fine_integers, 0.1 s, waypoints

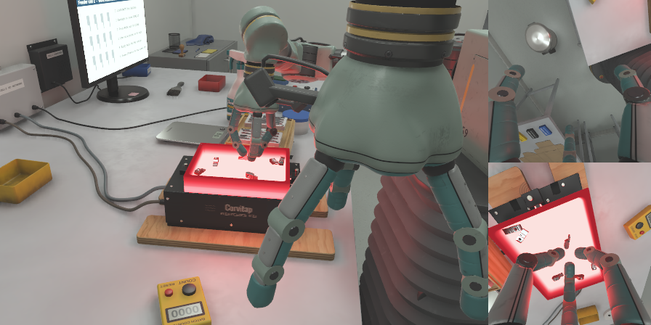R 491 -100 181, 6 10 -99, 79 60 11, 18, tips 0 -17 146, 15 9 147, -14 8 146. L 399 391 326, 0 0 -100, 0 -100 0, 142, tips 0 82 147, 71 -41 147, -71 -41 147. Base. Camera 477 626 517, 4 -89 -45, -100 -5 2
49129,-10017,18127,13867,28025,1832,1836,0,-1733,14634,1535,877,14675,-1440,813,14632,39881,39065,32596,31407,14,-28,14210,0,8200,14657,7109,-4105,14653,-7109,-4103,14653,0,0,0

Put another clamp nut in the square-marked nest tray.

49156,-9911,16435,16703,26584,81,1809,0,-1712,14625,1563,881,14699,-1451,814,14629,39860,38953,32634,31418,11,-32,14210,0,8202,14656,7109,-4105,14653,-7110,-4104,14653,76,77,-8
